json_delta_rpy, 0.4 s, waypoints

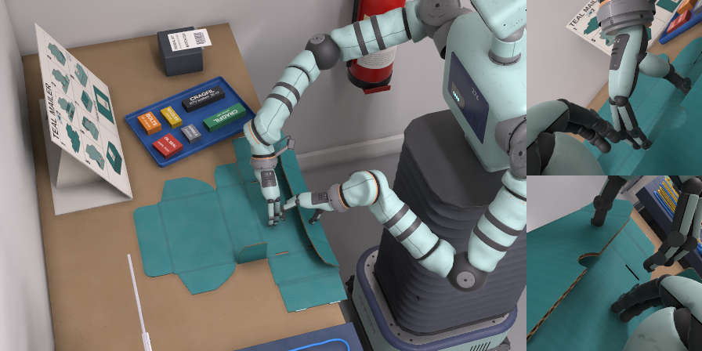R 562 -19 814, 5 1 -100, 9 100 1, 72, tips 13 -2 104, 17 82 105, 3 82 105. L 514 54 856, 32 -10 -94, -90 27 -33, 58, tips 13 -3 104, 18 -74 105, 3 -74 105. Base. Camera 921 1069 2307, -19 -61 -77, -96 28 2

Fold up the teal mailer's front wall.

{"right": {"position": {"x": -1.1, "y": -0.2, "z": -10.0}, "rotation": {"roll": -0.7, "pitch": 0.6, "yaw": 0.5}, "grip": 0.86, "thumb": {"thumb_x": 2.0, "thumb_y": 4.0, "thumb_z": 1.1}, "index": {"index_x": 0.1, "index_y": -0.3, "index_z": 0.8}, "middle": {"middle_x": 3.0, "middle_y": 2.0, "middle_z": 1.0}}, "left": {"position": {"x": -7.4, "y": 1.6, "z": 4.1}, "rotation": {"roll": 0.7, "pitch": 2.5, "yaw": 1.5}, "grip": 0.50, "thumb": {"thumb_x": -1.0, "thumb_y": -18.2, "thumb_z": -1.0}, "index": {"index_x": 0.0, "index_y": 0.2, "index_z": 0.0}, "middle": {"middle_x": 0.0, "middle_y": 0.3, "middle_z": 0.0}}}
